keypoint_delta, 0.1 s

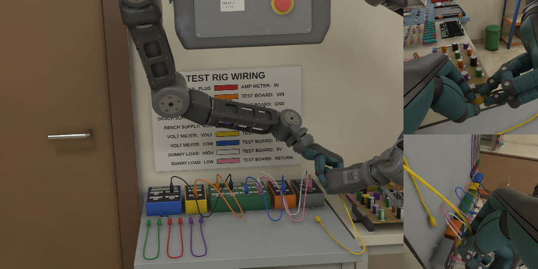R 335 507 1433, -3 49 87, -100 1 -4, 0, tips 15 36 125, 17 52 126, 6 43 69, -10 40 60. L 335 513 1464, 3 86 -50, -100 0 -5, 0, tips 16 -37 124, 16 -58 126, 6 -45 63, -11 -43 55. Base. Camera 610, -1 23 97, 100 4 0

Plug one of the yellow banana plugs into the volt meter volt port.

R500500501t501512497i501489496m500500498r500501498 L500500500499500499499500499t500498500i500502500m500500500r500500500 B500500500
